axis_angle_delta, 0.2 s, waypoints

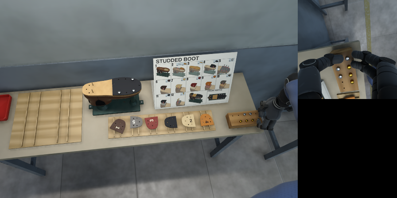R 559 -972 835, 0 -1 -100, -97 25 0, 19, tips 0 -21 159, 15 20 160, -15 20 160. Base. Camera 197 -319 1898, 45 -7 -89, -12 -99 2

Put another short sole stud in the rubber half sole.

position: -0.1 -0.1 -1.1; rotation: 0.59 -0.58 -0.57 0.8; thumb: 0.0 0.0 0.0; index: 0.0 0.1 0.0; middle: 0.0 0.0 0.1
base: 0.0 0.0 0.0
